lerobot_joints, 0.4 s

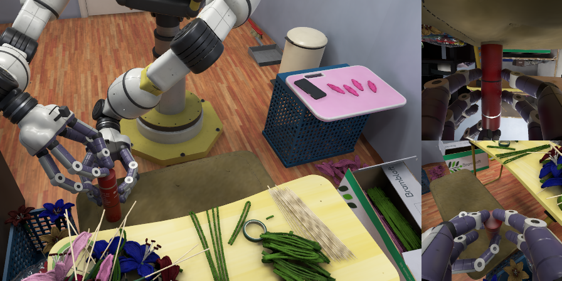R joints 57 10 -41 74 -104 80 -141, 828 83 543, -1 72 -69, 100 3 2, 4, tips 27 -16 235, 29 14 235, -29 47 235, -29 -47 234. L joints 86 -6 -136 86 -155 107 -126, 819 98 431, 88 44 -17, -45 89 -1, 40, tips 29 33 234, 29 -33 234, -29 -36 234, -29 35 234. Torso joints 308. Camera 1397 507 1292, -72 -14 -68, -25 97 7
{"right_j1.pos": 57.4, "right_j2.pos": 9.8, "right_j3.pos": -41.1, "right_j4.pos": 73.8, "right_j5.pos": -104.4, "right_j6.pos": 80.4, "right_j7.pos": -141.0, "right_grip.pos": 2, "right_thumb_x.pos": 27.0, "right_thumb_y.pos": -15.9, "right_thumb_z.pos": 234.9, "right_index_x.pos": 29.5, "right_index_y.pos": 14.2, "right_index_z.pos": 235.2, "right_middle_x.pos": -29.5, "right_middle_y.pos": 46.8, "right_middle_z.pos": 234.6, "right_ring_x.pos": -29.5, "right_ring_y.pos": -46.9, "right_ring_z.pos": 234.4, "left_j1.pos": 86.0, "left_j2.pos": -5.6, "left_j3.pos": -135.7, "left_j4.pos": 86.1, "left_j5.pos": -155.1, "left_j6.pos": 106.5, "left_j7.pos": -126.4, "left_grip.pos": 20, "left_thumb_x.pos": 29.2, "left_thumb_y.pos": 32.5, "left_thumb_z.pos": 233.9, "left_index_x.pos": 29.5, "left_index_y.pos": -33.5, "left_index_z.pos": 233.8, "left_middle_x.pos": -29.5, "left_middle_y.pos": -35.6, "left_middle_z.pos": 234.0, "left_ring_x.pos": -29.5, "left_ring_y.pos": 34.6, "left_ring_z.pos": 233.7, "t1.pos": 307.5}

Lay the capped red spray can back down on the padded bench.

{"right_j1.pos": 58.8, "right_j2.pos": 9.7, "right_j3.pos": -41.6, "right_j4.pos": 74.6, "right_j5.pos": -104.7, "right_j6.pos": 81.6, "right_j7.pos": -139.3, "right_grip.pos": 3, "right_thumb_x.pos": 30.0, "right_thumb_y.pos": -16.0, "right_thumb_z.pos": 234.7, "right_index_x.pos": 29.5, "right_index_y.pos": 15.7, "right_index_z.pos": 234.9, "right_middle_x.pos": -29.5, "right_middle_y.pos": 47.2, "right_middle_z.pos": 234.0, "right_ring_x.pos": -29.5, "right_ring_y.pos": -47.2, "right_ring_z.pos": 233.8, "left_j1.pos": 85.9, "left_j2.pos": -5.4, "left_j3.pos": -135.7, "left_j4.pos": 86.2, "left_j5.pos": -155.2, "left_j6.pos": 106.2, "left_j7.pos": -126.0, "left_grip.pos": 13, "left_thumb_x.pos": 29.2, "left_thumb_y.pos": 8.6, "left_thumb_z.pos": 224.9, "left_index_x.pos": 29.5, "left_index_y.pos": -0.8, "left_index_z.pos": 221.0, "left_middle_x.pos": -29.5, "left_middle_y.pos": -0.9, "left_middle_z.pos": 222.0, "left_ring_x.pos": -29.5, "left_ring_y.pos": 1.4, "left_ring_z.pos": 221.6, "t1.pos": 307.3}
